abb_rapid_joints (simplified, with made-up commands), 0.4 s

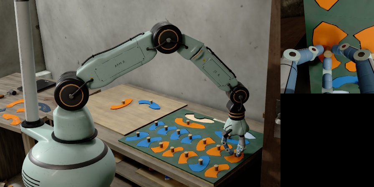R joints 37 56 78 5 41 -105, 469 -370 37, 2 -1 -100, 44 90 0, 18, tips 0 -16 146, 15 9 146, -15 8 147. Torso joints 313. Base. Camera -707 -1081 817, 64 68 -36, 71 -70 -6
MoveAbsJ [37.5,55.6,78.4,4.7,41.2,-104.9], v10, fine, tool0;
g_MoveTo 17.7;
Set_thumb [0.0,-16.4,146.4];
Set_index [15.0,8.8,146.2];
Set_middle [-14.6,8.3,146.5];
Set_torso [313.4];
Set_base [0.0,0.0,0.0];

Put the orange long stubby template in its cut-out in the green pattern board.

MoveAbsJ [36.1,50.7,82.1,4.3,42.4,-102.4], v100, fine, tool0;
g_MoveTo 25.6;
Set_thumb [0.0,-21.3,146.4];
Set_index [18.0,9.8,146.2];
Set_middle [-18.4,10.2,146.5];
